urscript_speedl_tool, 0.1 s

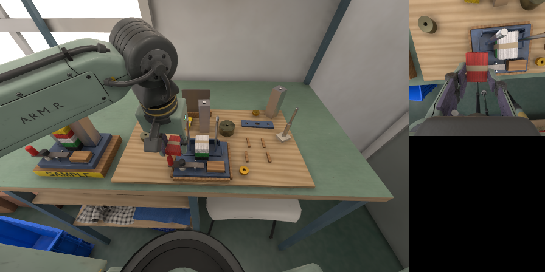R -79 332 276, 1 99 16, 99 1 -11, 39. Base. Head -17 47. Camera 454, 0 73 69, 100 0 0

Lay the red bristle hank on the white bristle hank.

speedl(in_tool([0.026, 0.147, 0.005, 0.04, -0.01, -0.19]), a=5)
rq_move(179)
set_base([0.000, 0.000, 0.00])
set_head([0.00, 0.00])
